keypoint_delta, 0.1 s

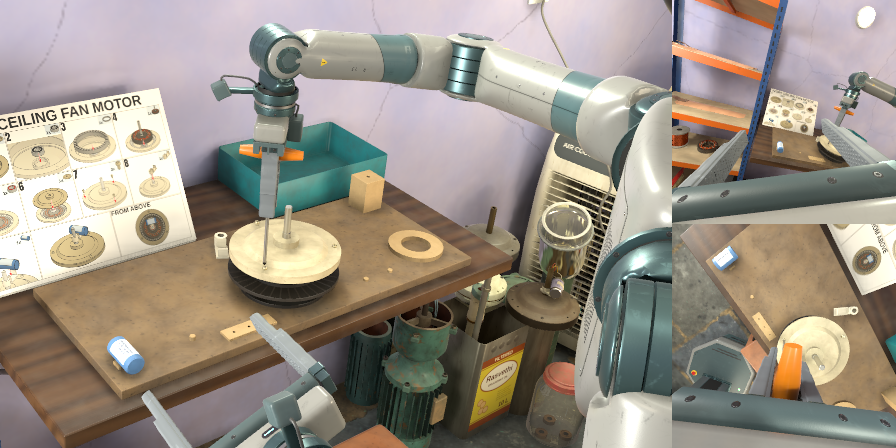R -41 699 1307, 0 100 0, 5 0 100, 23. L -74 613 774, -54 8 84, 74 -43 51, 128. Base. Camera 920, 5 48 87, 100 -10 0

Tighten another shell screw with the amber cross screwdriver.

R501499500518500517479500480 L500500500500500500500500500 B500500500
